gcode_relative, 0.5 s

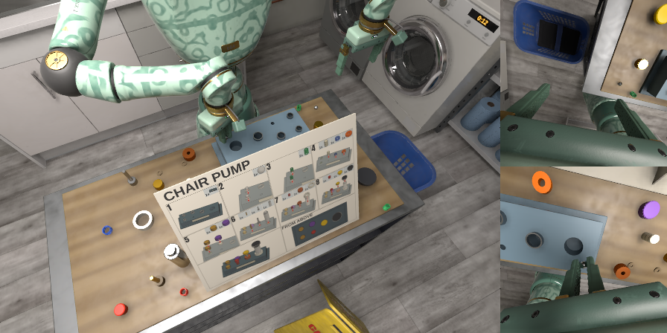R 411 -137 103, 0 0 -100, 39 -92 0, 12. L 380 306 152, 0 0 -100, 0 -100 0, 110. Base. Camera 850 -250 729, -45 19 -87, 43 90 -3

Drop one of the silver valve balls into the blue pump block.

T1 G91 G1 X-3.6 Y115.4 Z7.3 A0.1 B0.1 C-14.3 S10.6
